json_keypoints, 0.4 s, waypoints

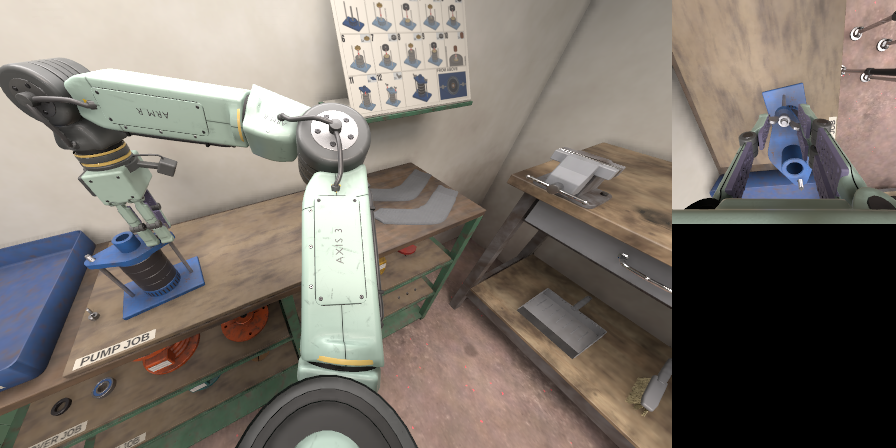R 602 322 172, 0 0 -100, -97 -25 0, 35. Base. Camera 239 -7 486, 74 -7 -67, -9 -100 0
{"arm": {"points": [602.1, 321.7, 292.0, 628.5, 328.5, 171.9, 575.5, 314.6, 172.0]}, "base": [0.0, 0.0, 0.000]}

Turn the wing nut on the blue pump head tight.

{"arm": {"points": [602.1, 320.7, 293.0, 633.9, 328.6, 172.9, 569.9, 312.5, 173.0]}, "base": [-0.1, 0.0, 0.000]}
